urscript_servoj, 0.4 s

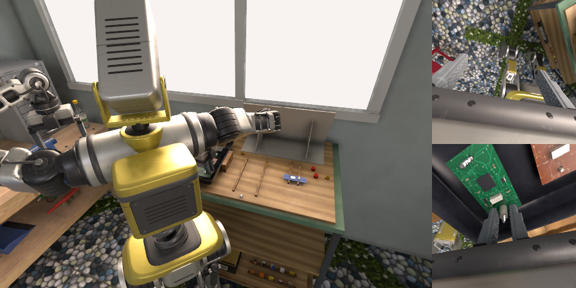R joints 43 62 -72 120 -116 89 27, 301 -263 55, -14 -8 -99, 50 -87 0, 19. L joints 119 65 -86 130 -61 104 -110, 290 230 370, 0 0 -100, 0 -100 0, 110. Torso joints 454. Base. Camera -498 26 768, 77 -32 -56, -41 -91 -5
servoj([0.7565, 1.0796, -1.2495, 2.0998, -2.0232, 1.5450, 0.4776]) # right
rq_move(212) # right
servoj([2.0699, 1.1303, -1.5001, 2.2721, -1.0622, 1.8179, -1.9262]) # left
rq_move(0) # left
set_torso([0.454])
set_base([0.000, 0.000, 0.0000])

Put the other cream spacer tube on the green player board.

servoj([0.7849, 1.1370, -1.2047, 2.1687, -1.9635, 1.5723, 0.5070]) # right
rq_move(193) # right
servoj([2.0703, 1.1301, -1.4999, 2.2728, -1.0617, 1.8178, -1.9253]) # left
set_base([0.000, 0.000, 0.0001])
